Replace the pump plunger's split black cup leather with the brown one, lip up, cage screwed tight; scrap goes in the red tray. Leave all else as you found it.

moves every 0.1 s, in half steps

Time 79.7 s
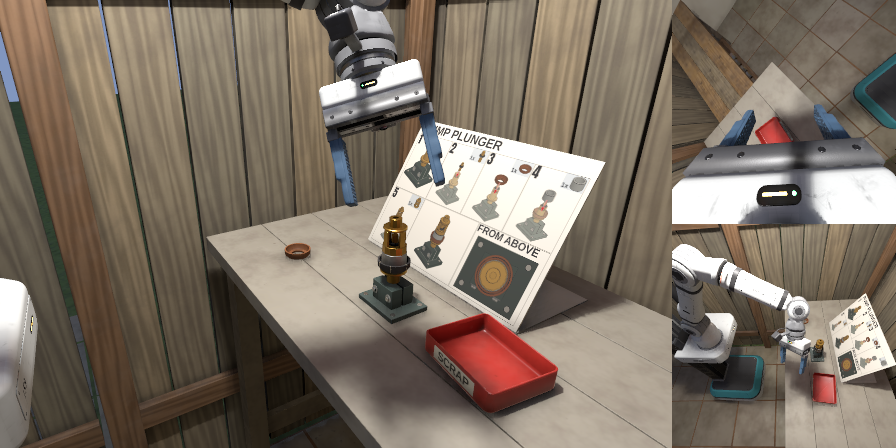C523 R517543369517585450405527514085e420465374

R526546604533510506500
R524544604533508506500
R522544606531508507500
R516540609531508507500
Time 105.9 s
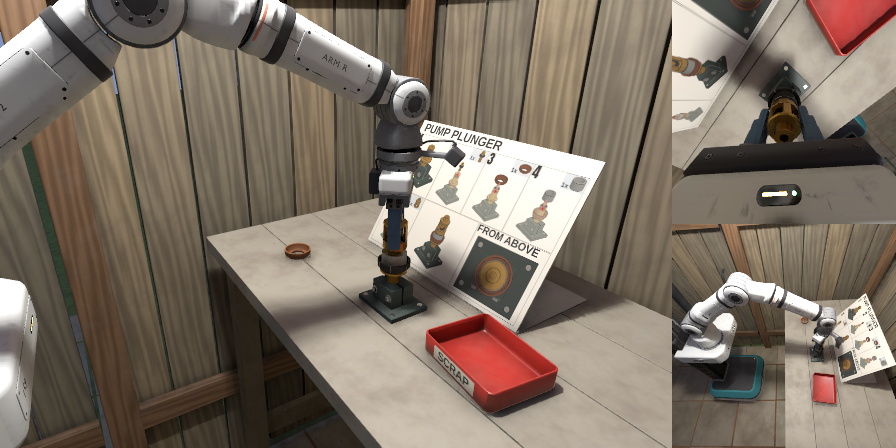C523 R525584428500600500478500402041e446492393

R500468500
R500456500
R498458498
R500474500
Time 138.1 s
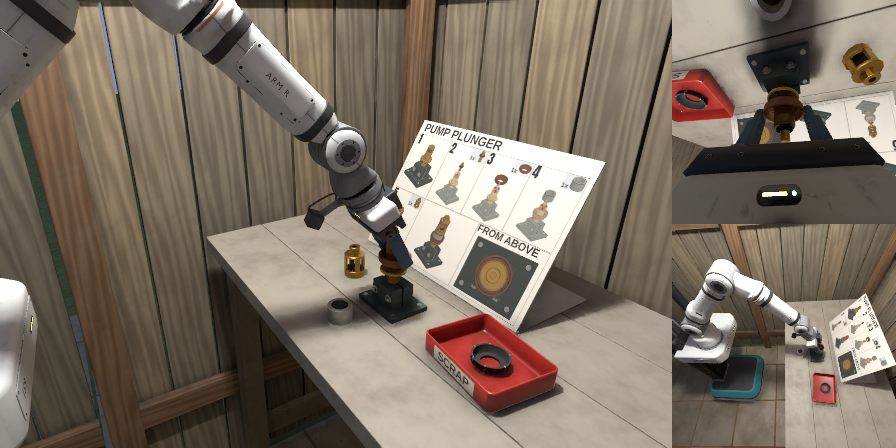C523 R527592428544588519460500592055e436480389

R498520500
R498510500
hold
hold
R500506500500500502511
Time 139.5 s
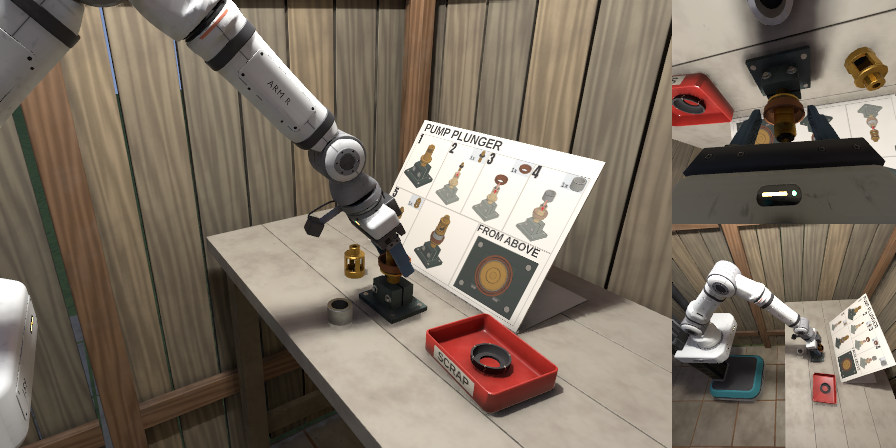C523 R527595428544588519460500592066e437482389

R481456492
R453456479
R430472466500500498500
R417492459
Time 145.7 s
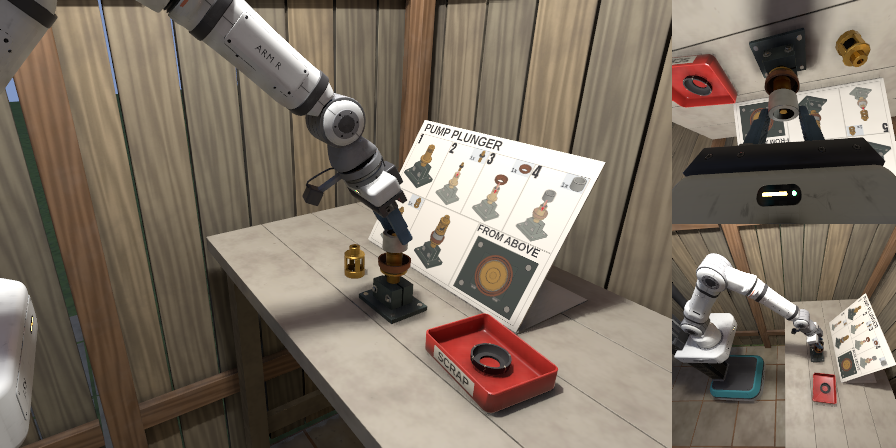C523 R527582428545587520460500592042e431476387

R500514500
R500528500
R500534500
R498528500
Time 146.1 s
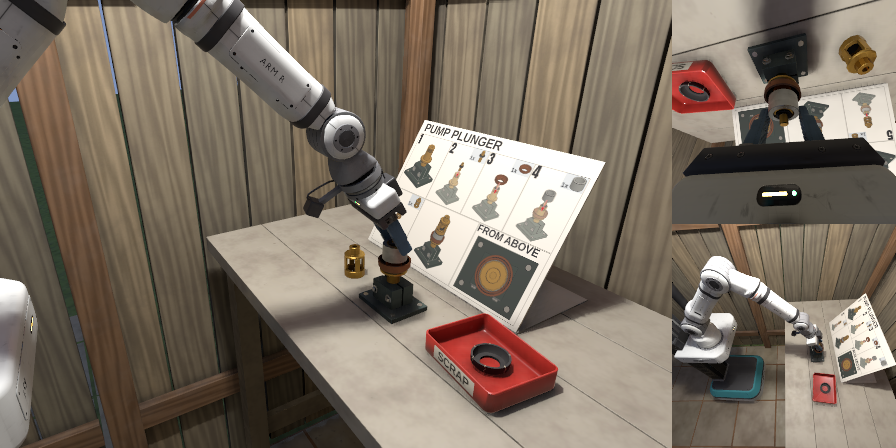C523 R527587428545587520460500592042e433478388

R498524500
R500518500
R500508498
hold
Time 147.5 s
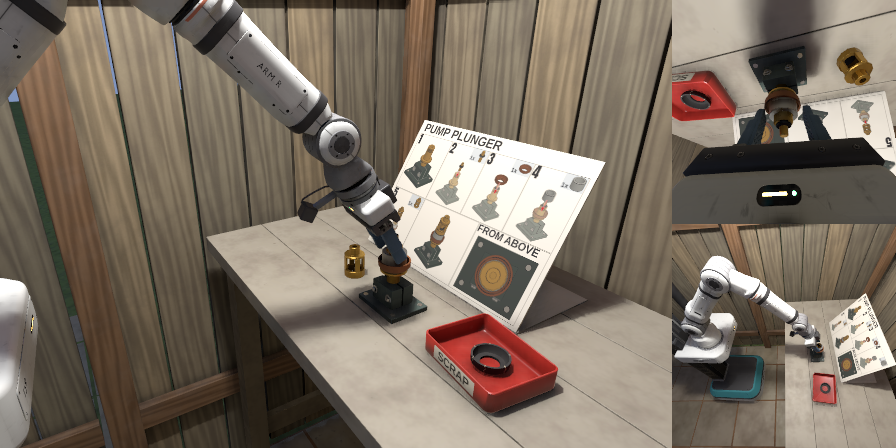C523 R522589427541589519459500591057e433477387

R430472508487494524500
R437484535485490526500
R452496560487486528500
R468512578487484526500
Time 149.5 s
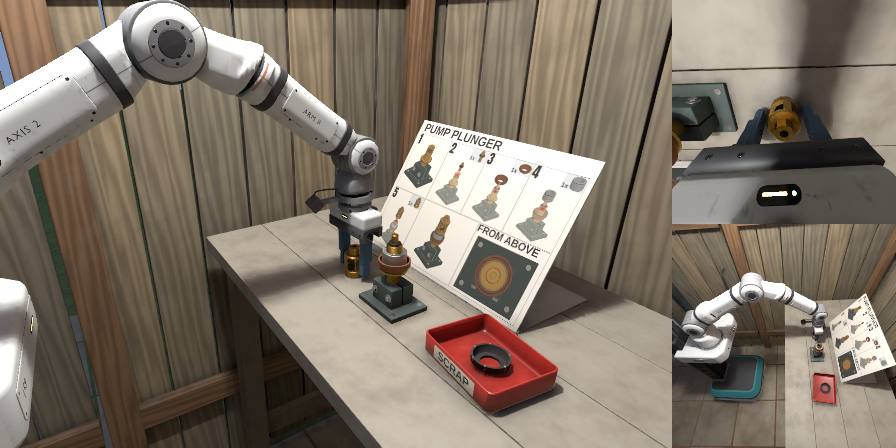C523 R509613455500600500443500582054e444504411

hold
hold
R500498500500500500476
hold
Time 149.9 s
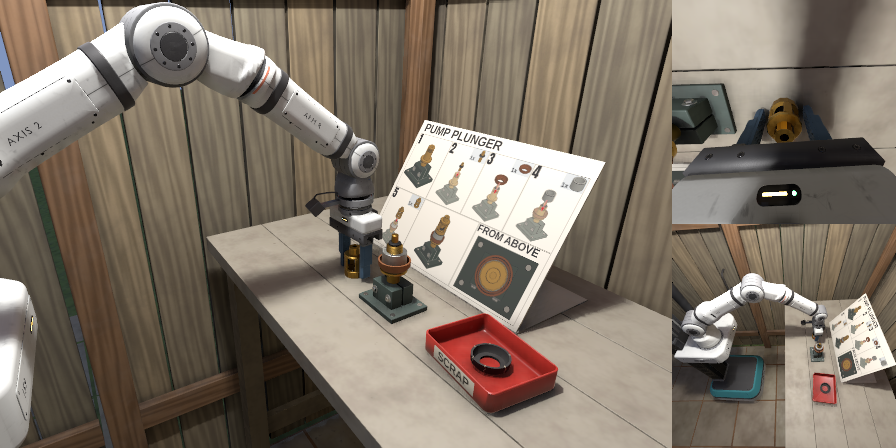C523 R509614455500600500443500582049e445505411

hold
hold
hold
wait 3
R498476500
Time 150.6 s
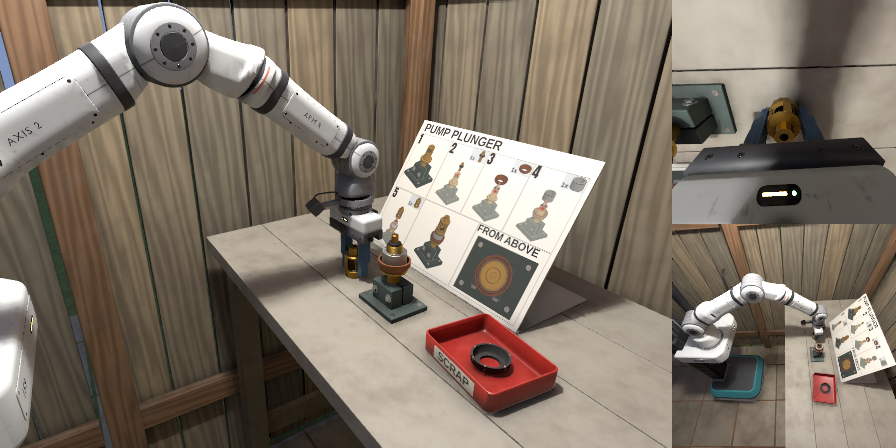C523 R509614455500600500443500582041e445505411

R498450498
R499422494500494500500
R500408486500488500500
R506404477500486500500
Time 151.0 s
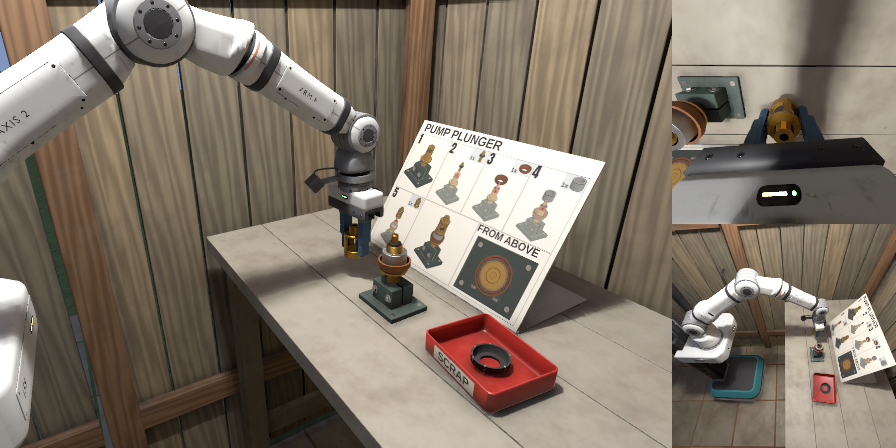C523 R509599454500600500439500580041e441497408

R512408466498486500500
R521416455498488500500
R528422447500490500500
R535432438500494500500
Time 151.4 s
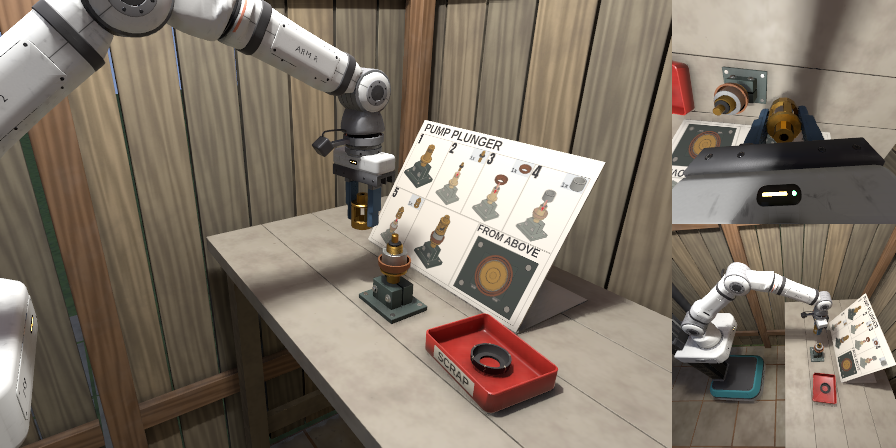C523 R513581445500600500432500574041e439489401

R541442433500494500500
R547462430500492500500
R547484432500490500500
R535512454498490500500
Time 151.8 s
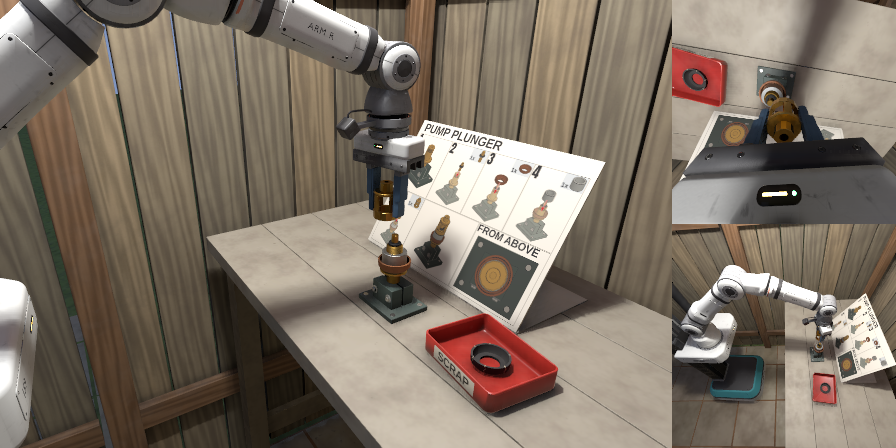C523 R523573430500600501428500570041e441488393

R520530480498490500500
R508524495
hold
hold
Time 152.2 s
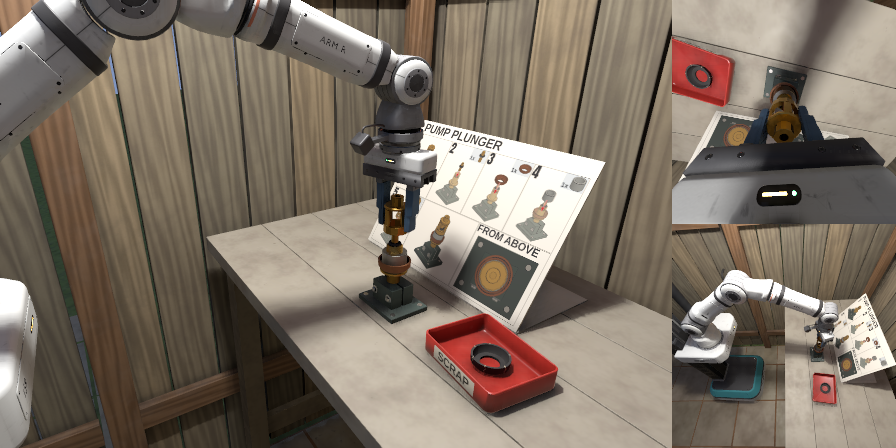C523 R525577428500600500425500566041e444490392

R498498500
R500502502
R500512500
R498522500
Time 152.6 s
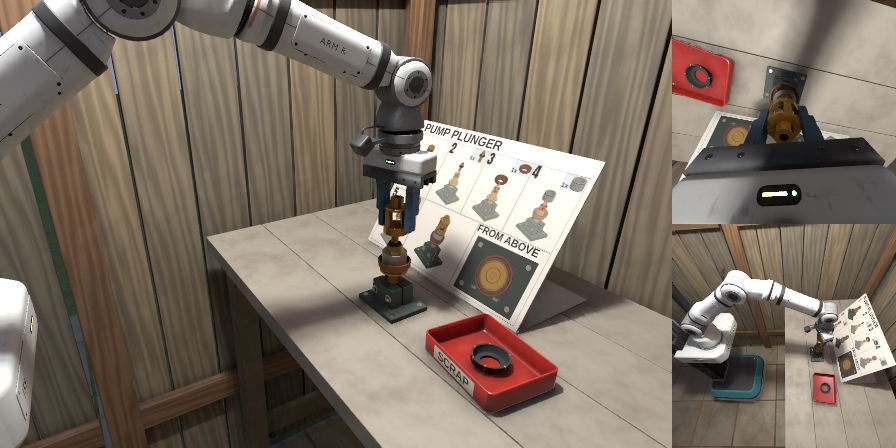C523 R525579428500600500425500566041e444491392

R498522500
R500518500
R500514500
R500514498
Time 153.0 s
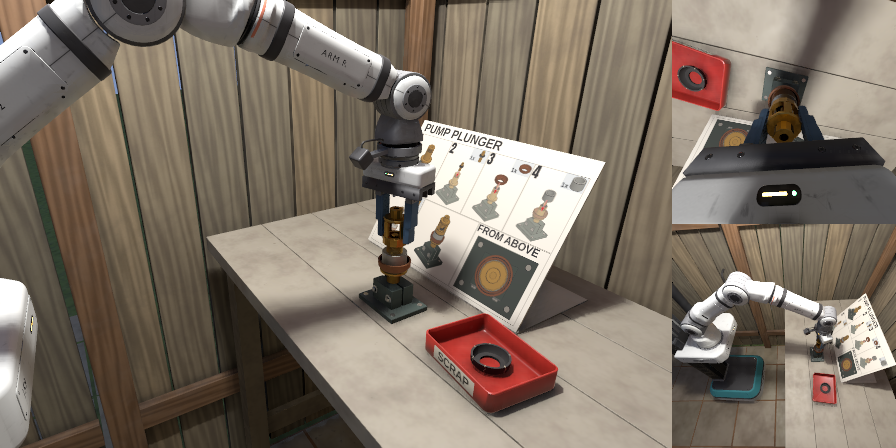C523 R525583428500600500425500566041e445492393

R500514500
R500514500
hold
hold
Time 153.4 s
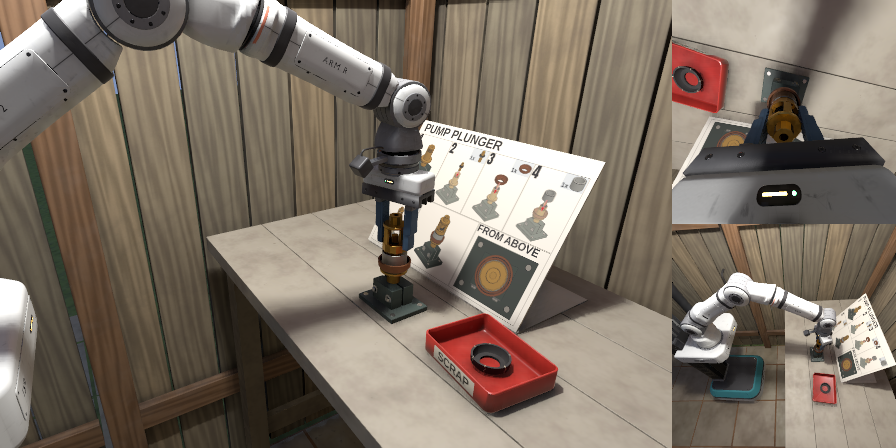C523 R525586428500600500425500566041e446493393

R500502500500540500500
R500502500500582500500
R500500500500600500500
R500500500500600500500
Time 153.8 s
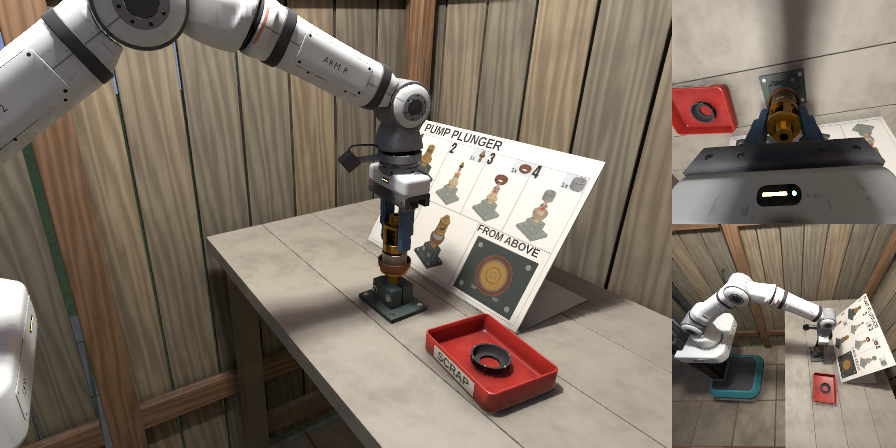C523 R525586427500600500465500593041e446493393

R500500500500600500500
R498500500500600500500
R498500502500600500500
R498500502502600500500
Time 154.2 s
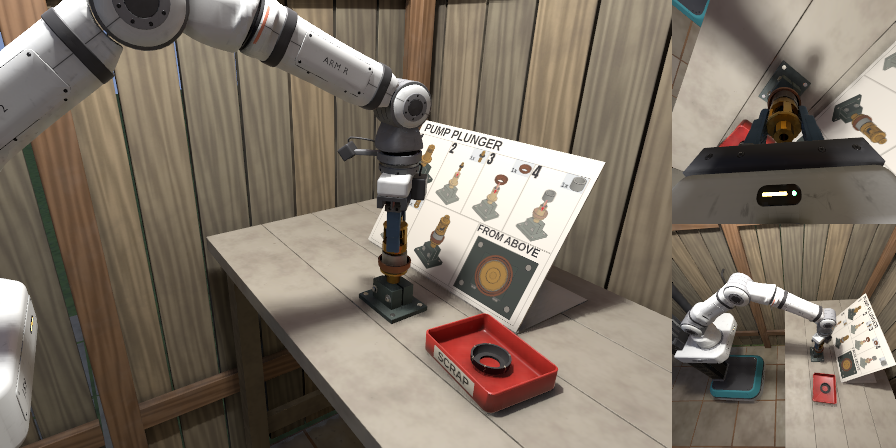C523 R525586427500600500537500593041e446493393

R498500502502600500500
R500500502502602500500
R500500502502602500500
R500500504502600500500
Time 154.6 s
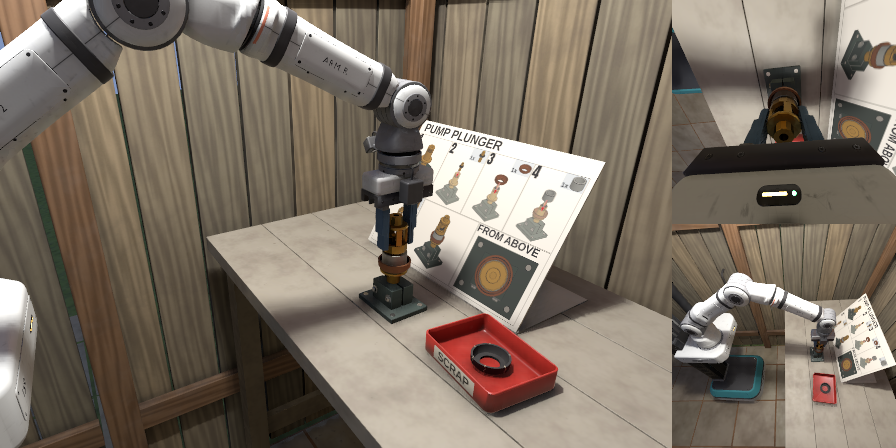C523 R525586427500600500591500542041e446493393

R500500504502600500500
R500500504502600500500
R500500504500600498500
R502500504500600498500
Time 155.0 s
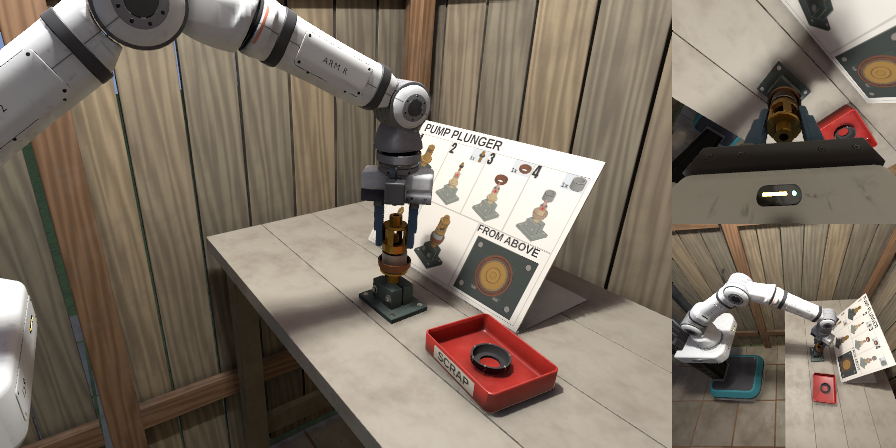C523 R525586427500600500595500470041e446493393

R502500504502600498500
R502500504500594498510
R502500504500560498500
hold
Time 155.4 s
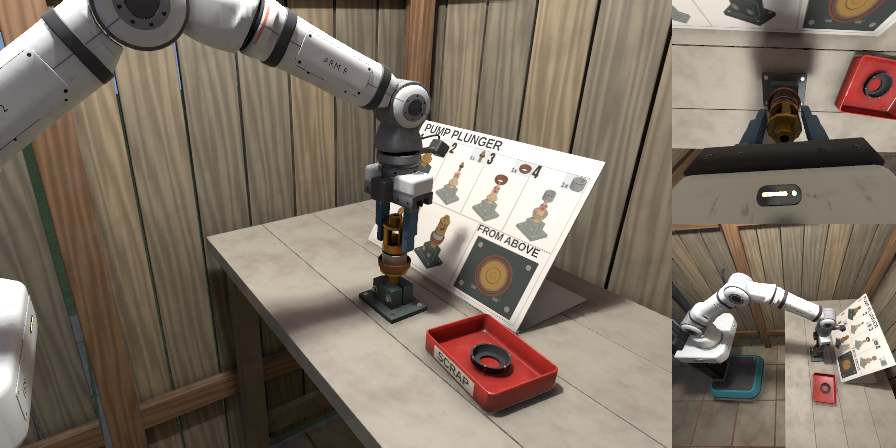C523 R525586428500600499559500420051e446493393

hold
R500500498502492500500
R500500500500454500500
R500500500500412500500
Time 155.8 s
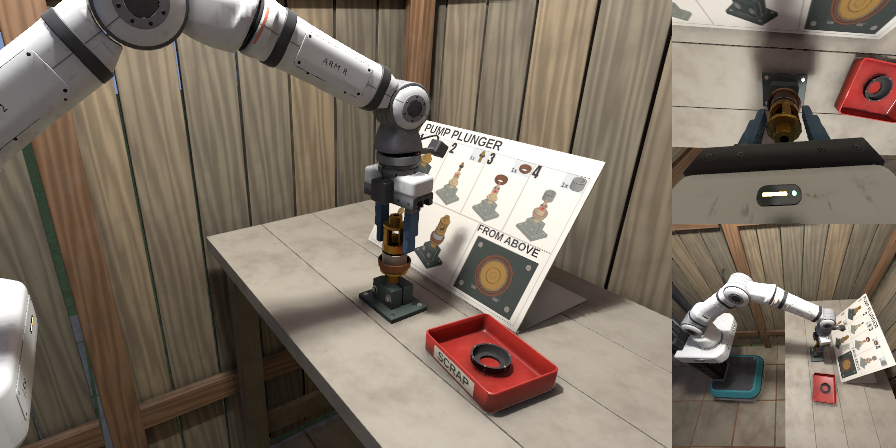C523 R525586428500600500569500428051e446493393

R500498500500392500500
R500500498500388500500
R500500498500388500500
R500500500500388500500
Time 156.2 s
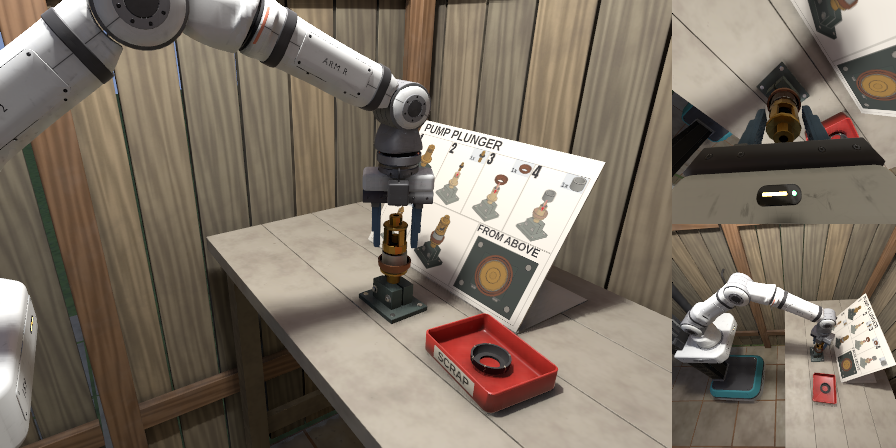C523 R525586427500600500600500491051e446493393

R500498500500388500500
R500498500500388500500
R498498500500388500500
R498500500500388500500
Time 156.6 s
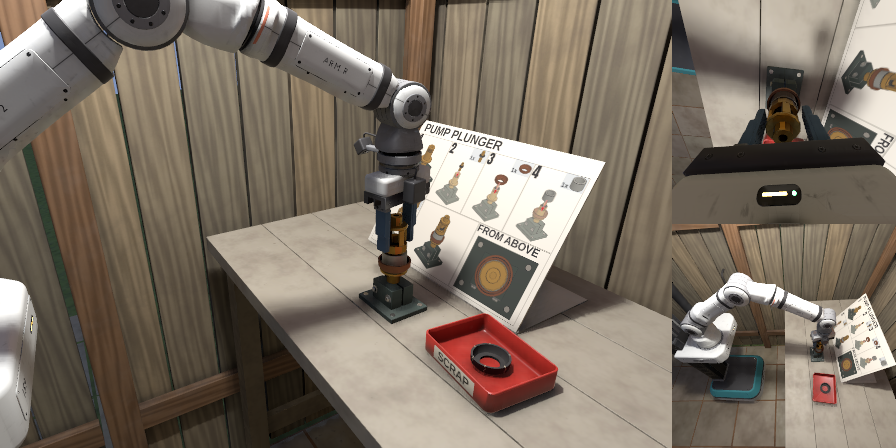C523 R525586428500600500566500575051e446493393

R500500500500388500500
R500500500500388498500
R500500498500388498500
R500498500498386500500
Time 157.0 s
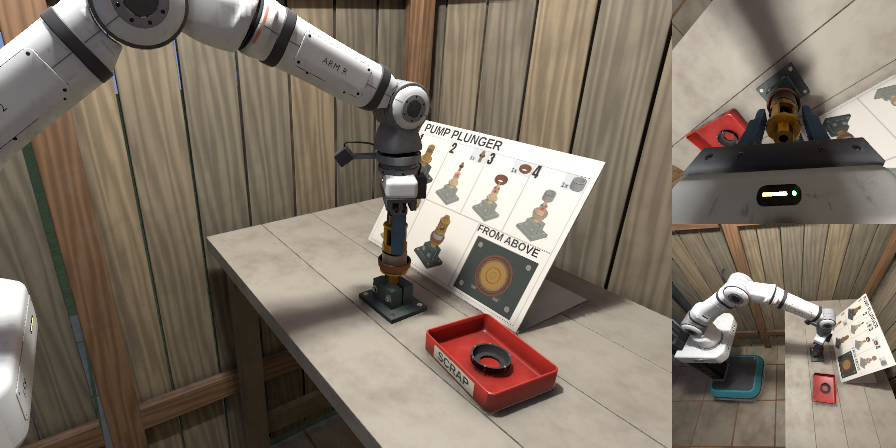C523 R525586428500600500489500599051e446493393

R500500500498388500500
R500500500500388500500
R498498498500388500500
R500498500500388500500
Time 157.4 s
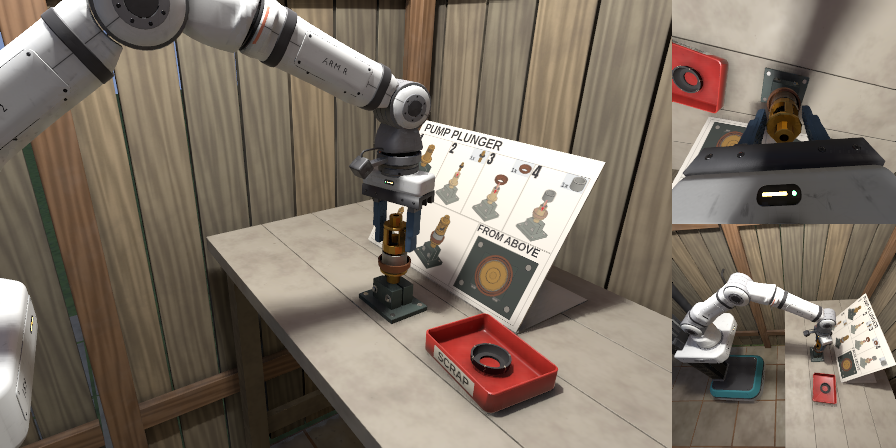C523 R525586427500600500419500558051e446493393

R500500500500388500500
R500500500500388500500
R500500498500388498500
R500500500500388498500
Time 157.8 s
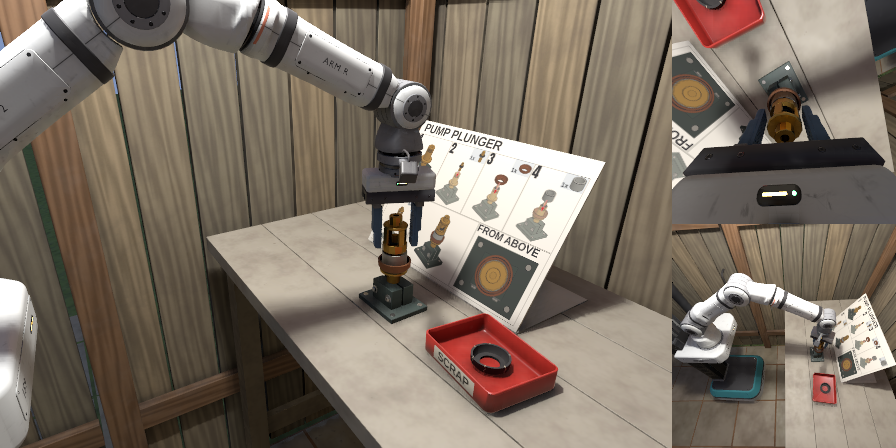C523 R525586427500600500402500478051e446493393

R498500500500388500500
R500498500498388500500
R500498500500388498500
R500500500500388500500
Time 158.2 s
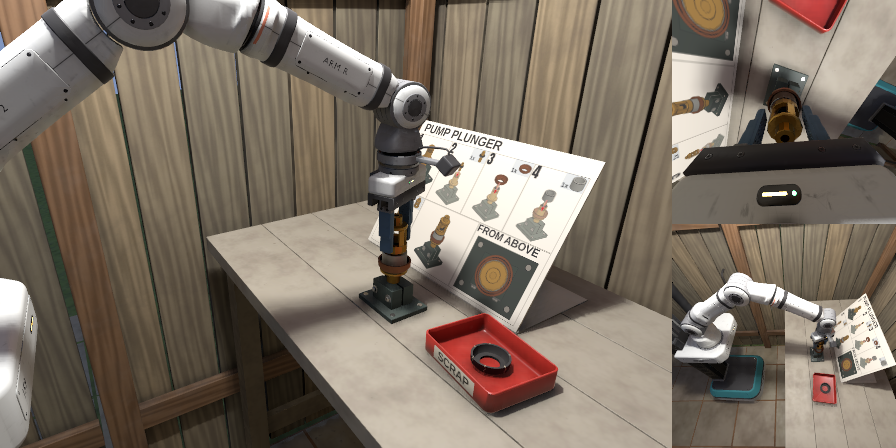C523 R525586428500600500442500419051e446493393

R500500498500388500500
R500500500500394500500
R498498500500434500500
R498498500500476500500
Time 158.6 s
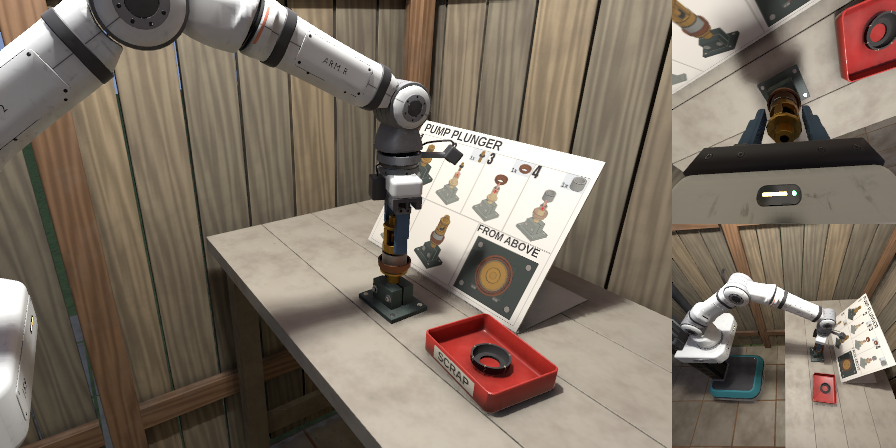C523 R525586427500600500516500401051e446493393

R500500500
R500500500500500500479
hold
hold
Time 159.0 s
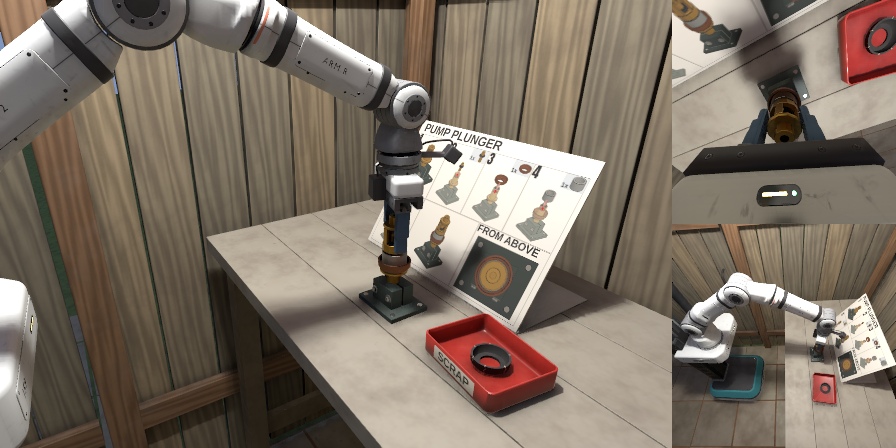C523 R525586427500600500520500402041e446493393

hold
R500500500500508500500
R500500500500548500500
R500500500500588500500
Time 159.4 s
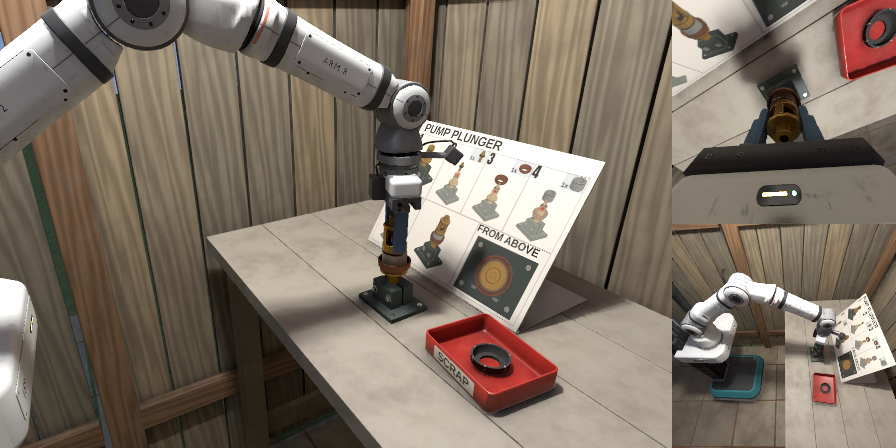C523 R525586427500600500506500400041e446493393

R500500500500608500500
R500500500500612500500
R500500502500612500500
R500500502500612500500
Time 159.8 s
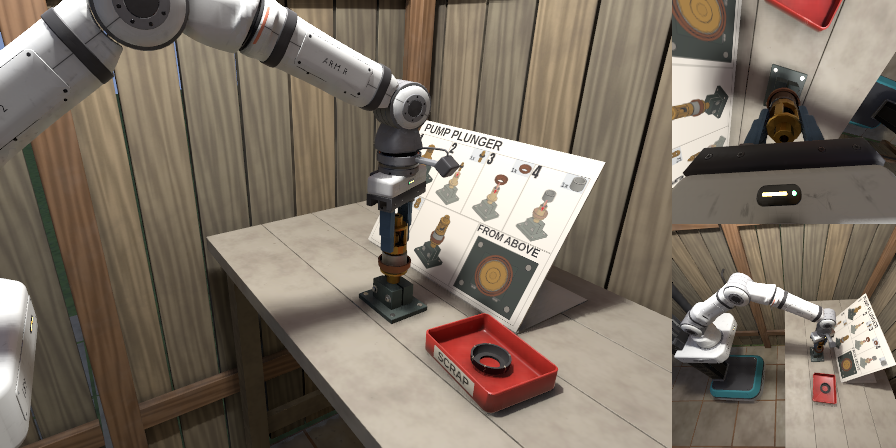C523 R525586427500600500431500428041e446493393

R500500502500612500500
R500500502500612500500
R500500502500612500500
R500500502500614500500
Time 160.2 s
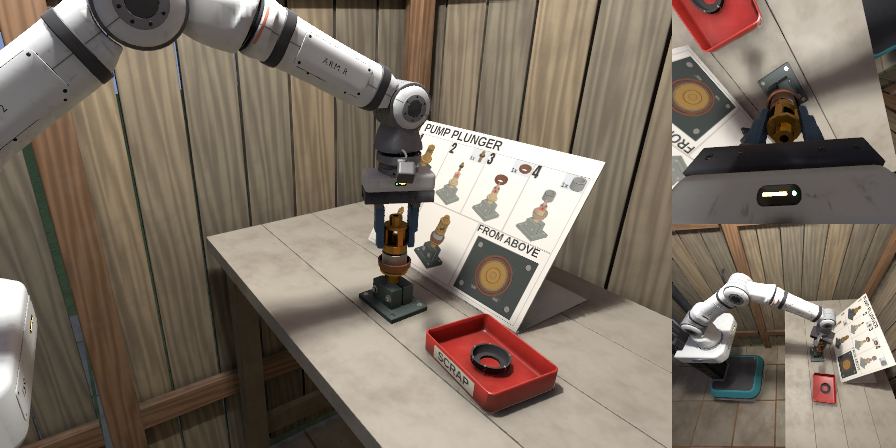C523 R525586427500600500400500502041e446493393

R500500502500614500500
R500500502500612500500
R500500502500612500500
R500500502500612500500
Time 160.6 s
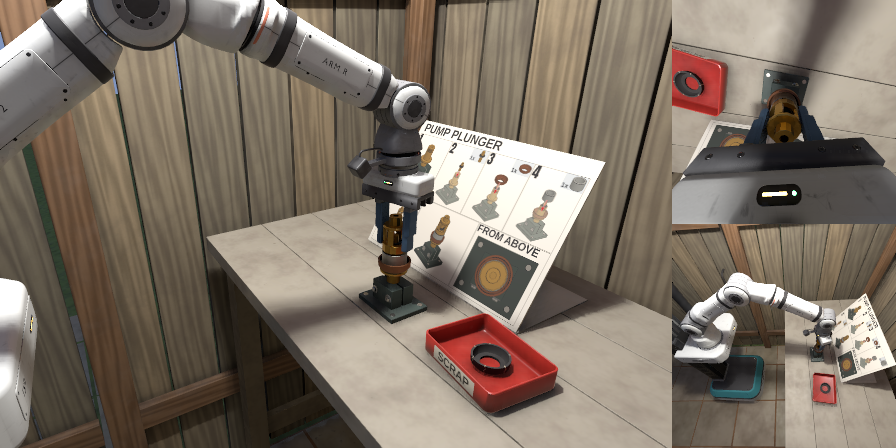C523 R525586427500600500435500576041e446493393

R502500502500612500500
R502500502500612500500
R502500502500612498500
R502500502500612498500
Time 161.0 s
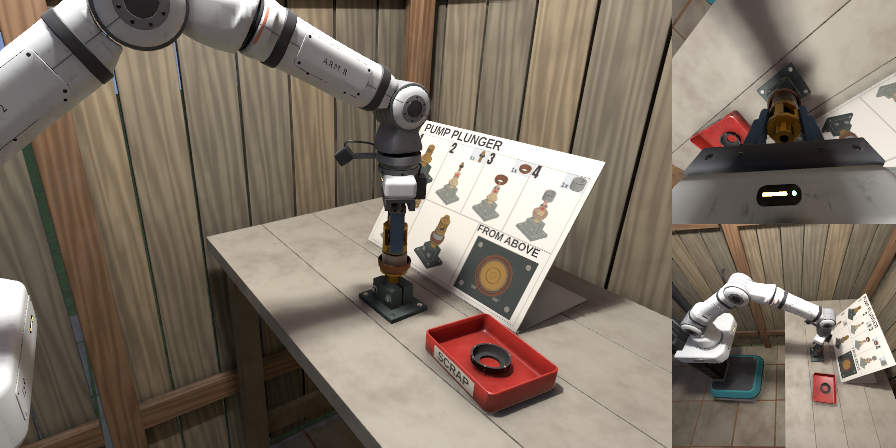C523 R525586427500600500503500600041e446493393

R502500500500612500500
R502500500500614500500
R502500500500614500500
R502500500500612500500
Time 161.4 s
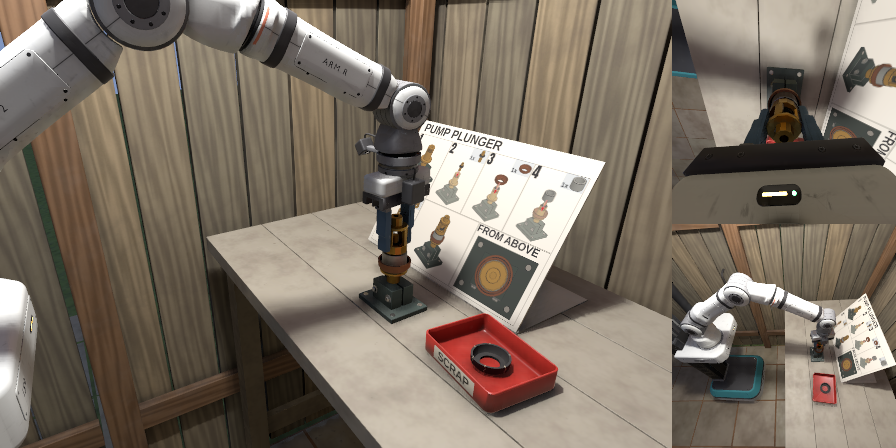C523 R525586427500600500583500556041e446493393

R500500500500612500500
R500500500500612500500
R500500500500612500500
R500500500500612500500
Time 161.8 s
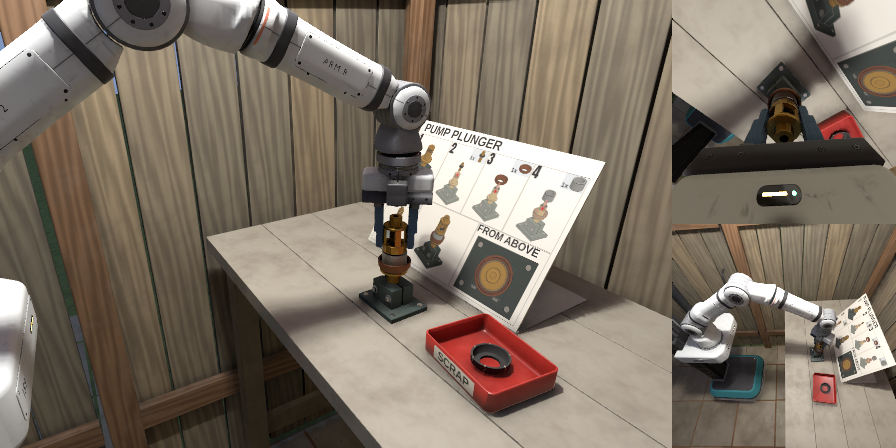C523 R525586427500600500597500477041e446493393

R500500500500612500500
R500500500500606500510
R500500500500566500500
R500500500500524500500
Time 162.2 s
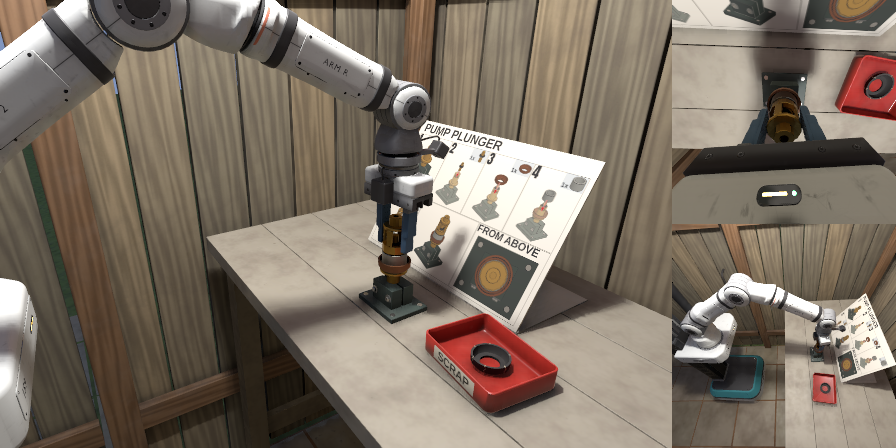C523 R525586427500600500560500420049e446493393

hold
hold
hold
R500498500500454500500
R500498500500406500500
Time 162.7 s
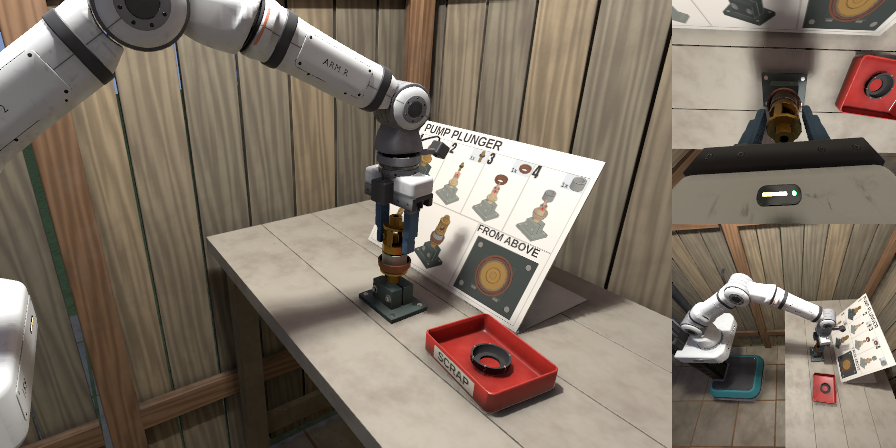C523 R525586428500600500568500427051e446493393

R500500500500388498500
R498500500500388500500
R498498500500388500500
R500500500500388500500
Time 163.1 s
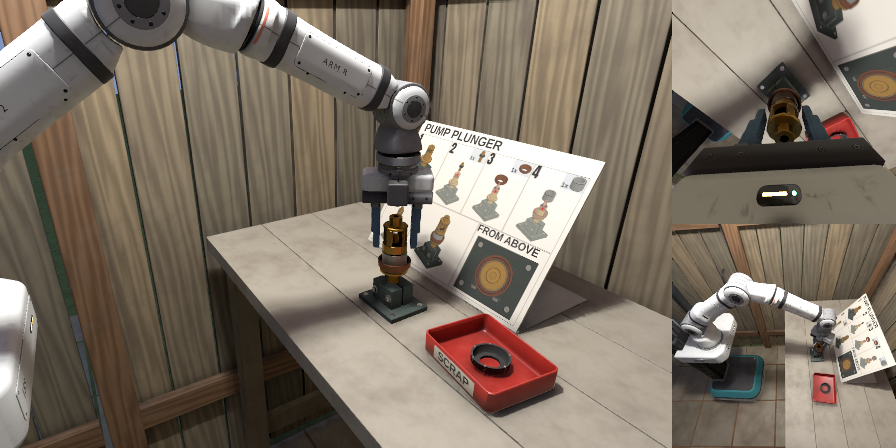C523 R525586428500600500600500501051e446493393

R500500500500388500500
R500500500500388500500
R500498500500388500500
R500498498500388500500
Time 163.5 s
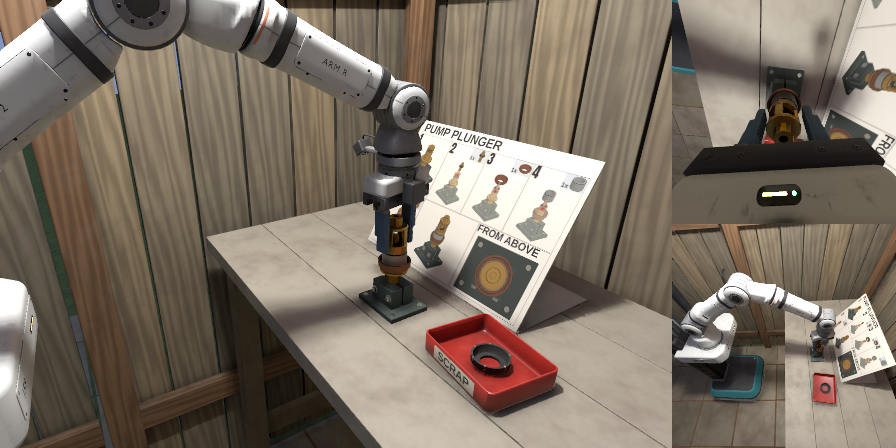C523 R525586428500600500566500575051e446493393

R500500500500388500500
R500500500500388500500
R500500500500388500500
R500498498500388500500
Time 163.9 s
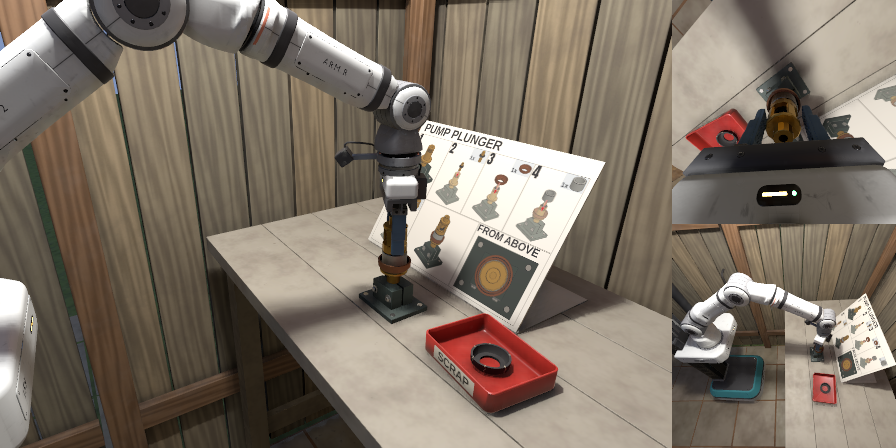C523 R525586428500600500489500599051e446493393

R500500498498388498500
R500500500498388498500
R498500502500388500500
R500498500500388500500
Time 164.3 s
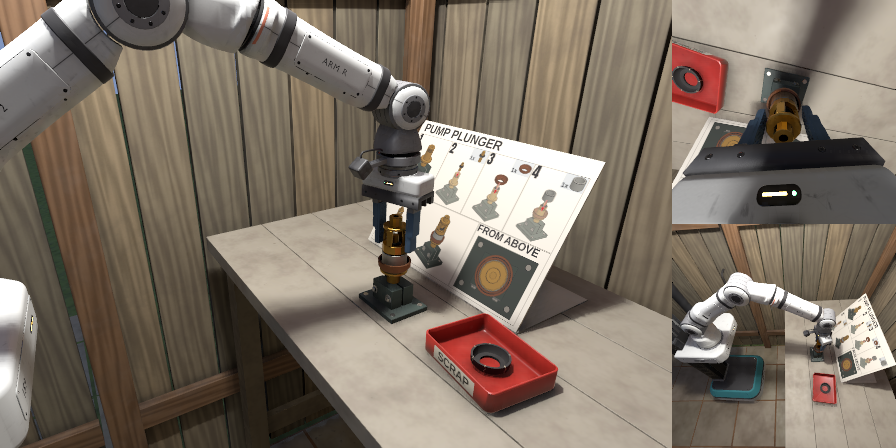C523 R525586428500600500419500558051e446493393

R500500498500388500500
R500500500500388500500
R500500500500388500500
R500498500500388500500
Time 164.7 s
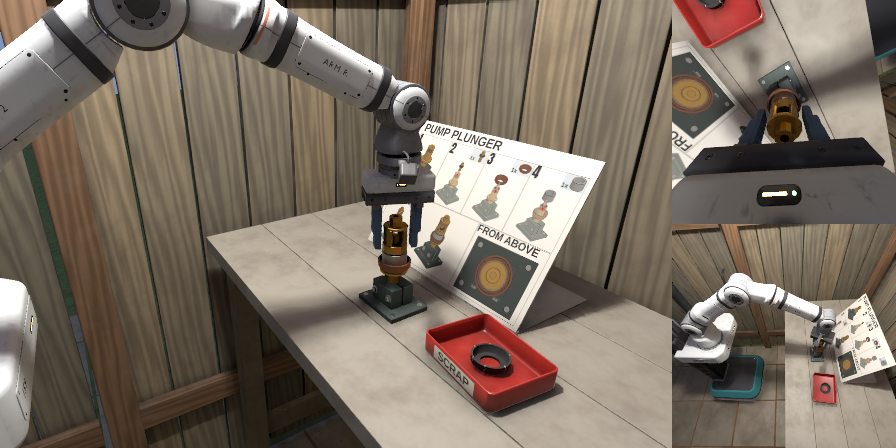C523 R525587428500600500402500478051e446493393

R500498500500388498500
R500500500500386498500
R498500500498386500500
R500500500498388500500
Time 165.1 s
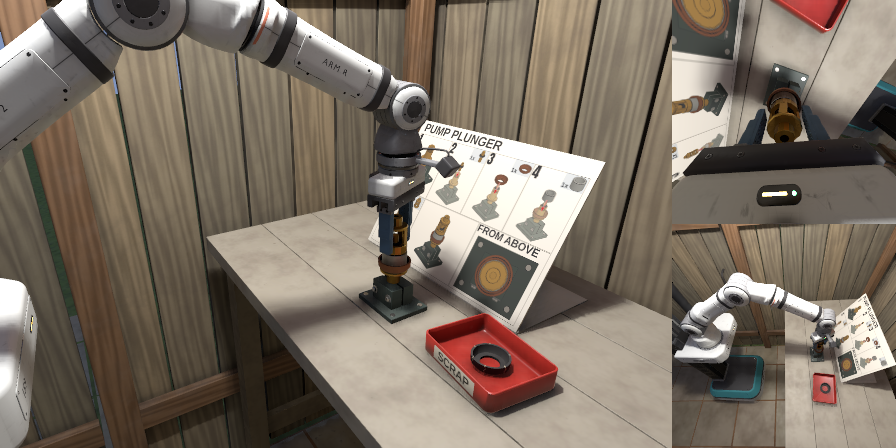C523 R525586428500600500451500413051e446493393

R500500500500388500500
R500498498500396500500
R500498498500434500500
hold
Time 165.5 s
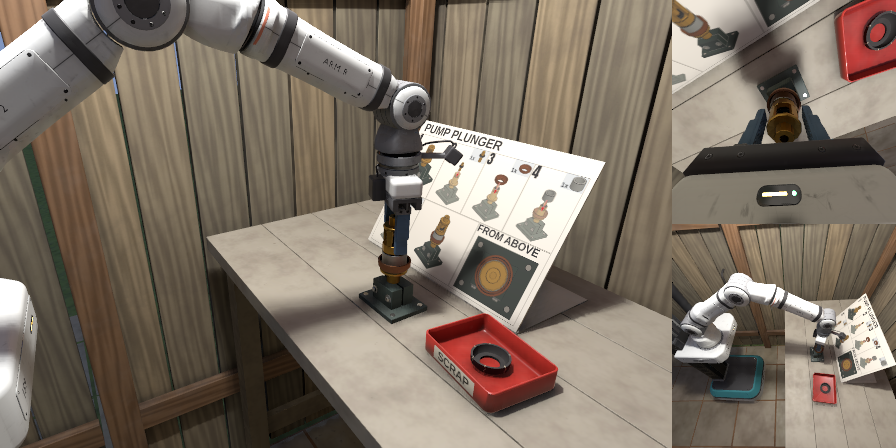C523 R525586427500600500519500402051e446493393

hold
R498500500500500500479
hold
hold
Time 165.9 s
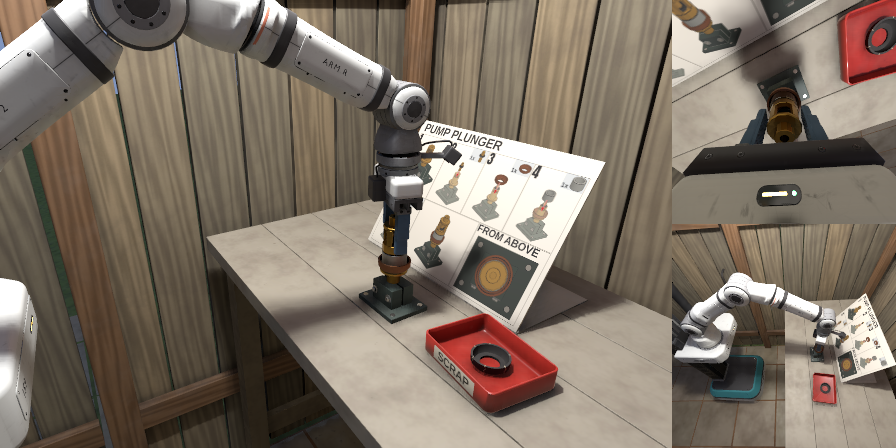C523 R525586427500600500520500402044e446493393

hold
hold
hold
R500500500500508500500
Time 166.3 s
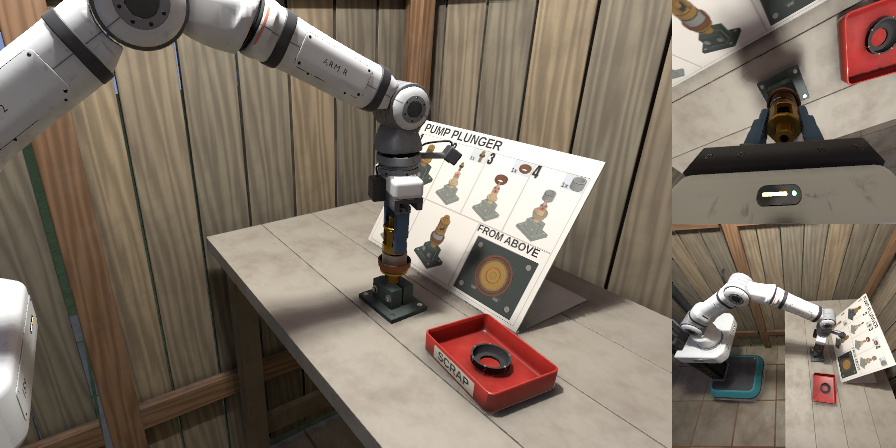C523 R525586427500600500520500402041e446493393

R500500500500548500500
R500500500502588500500
R500500500502608500500
R500500500502612500500
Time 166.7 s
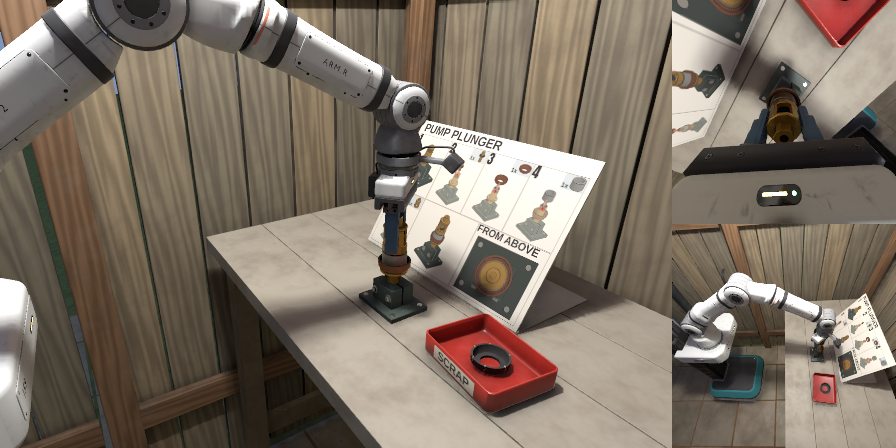C523 R525587427500600500457500410041e446493393

R500500500502612500500
R500500500502612500500
R500500500502612500500
R500500500502614500500
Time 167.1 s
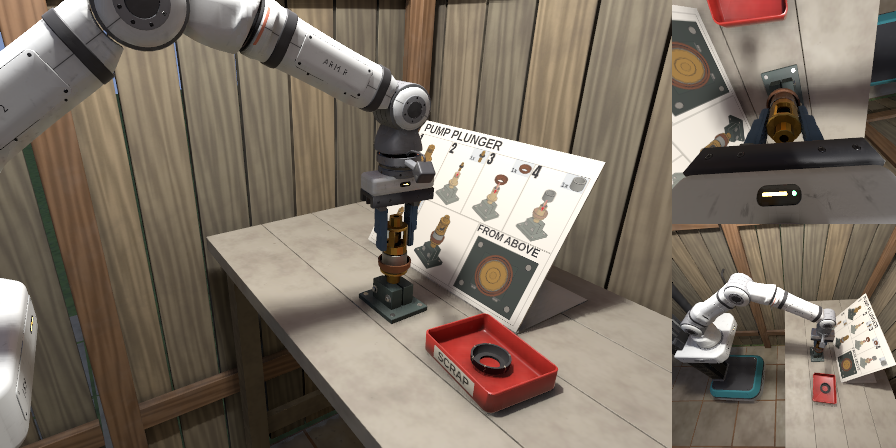C523 R525587427500600500404500472041e446493393

R500500500502614500500
R500500500500612500500
R500500500500612500500
R500500500500612500500
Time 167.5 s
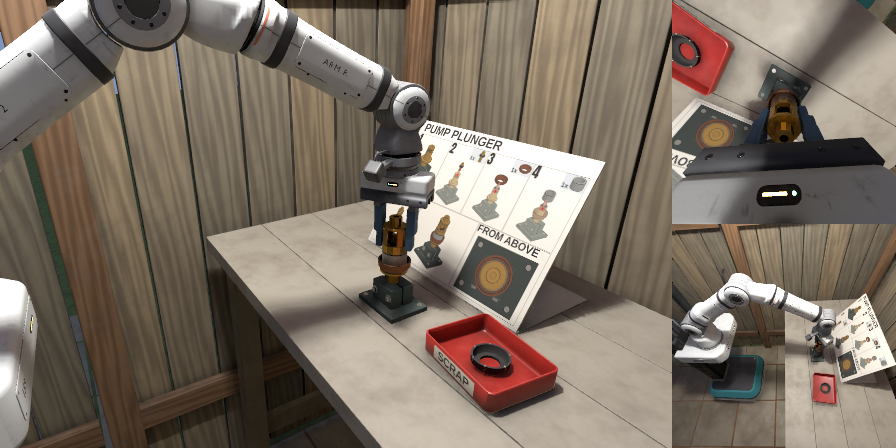C523 R525587427500600500415500552041e446493393

R500500500500612500500
R500500500500612500500
R500500500500612500500
R500500500500612500500
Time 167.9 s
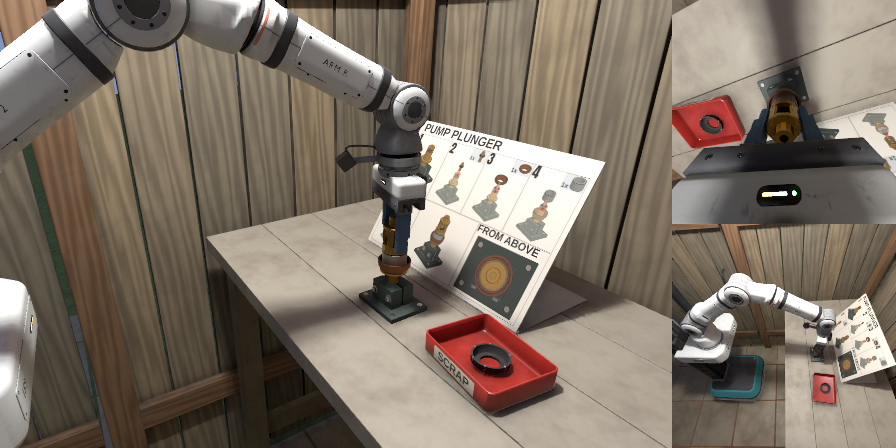C523 R525587427500600500482500598041e446493393

R500500500500612500500
R500500500500614500500
R500500500500614500500
R500500500500612500500
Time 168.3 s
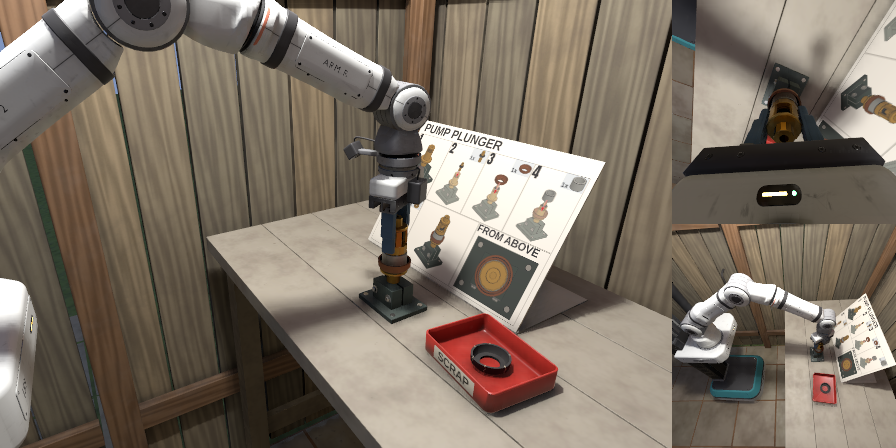C523 R525587427500600500561500579041e446493393

R500500500500612500500
R500500500500612500500
R500500500500612500500
R500500500500612500500
